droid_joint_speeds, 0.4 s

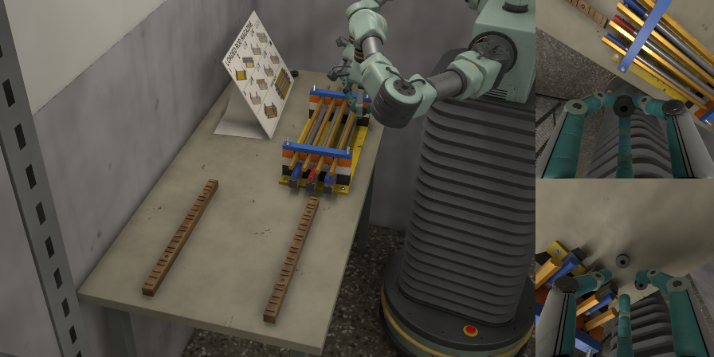R joints 95 24 -108 99 -113 88 15, 493 -92 84, 0 0 -100, -84 -55 0, 39, tips 0 -30 146, 23 13 146, -23 13 146. L joints 101 73 -81 133 -120 128 -1, 329 333 236, 0 0 -100, 95 -30 -1, 26, tips 0 20 147, 19 -11 146, -18 -10 146. Torso joints 385. Base. Camera -139 1824 1119, 37 -72 -58, -89 -45 0

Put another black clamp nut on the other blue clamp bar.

[-0.10, -0.04, -0.05, -0.10, -0.04, -0.11, -0.20, 0.70, 0.000, 0.001, 0.003, 0.006, 0.003, 0.003, -0.006, 0.003, 0.003, 0.00, 0.00, 0.00, 0.00, 0.00, 0.00, 0.00, 0.92, 0.000, 0.000, 0.000, 0.000, 0.000, 0.000, 0.000, 0.000, 0.000, 0.000, 0.000, 0.000, 0.000]
